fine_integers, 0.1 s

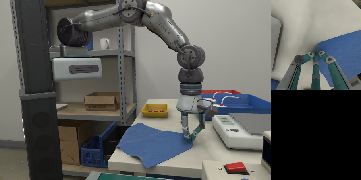R 250 -424 773, 0 1 -100, -70 71 1, 0, tips 0 -6 124, 4 2 125, -3 2 123. Camera -153 -757 987, 54 83 -14, 83 -55 -3
25003,-42433,77350,-11954,29052,127,0,0,-572,12350,378,218,12455,-269,155,12333

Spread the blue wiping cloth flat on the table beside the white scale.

25391,-42757,77307,-11909,29019,39,5198,0,2556,9788,-3168,-1850,8093,3075,-1770,8258
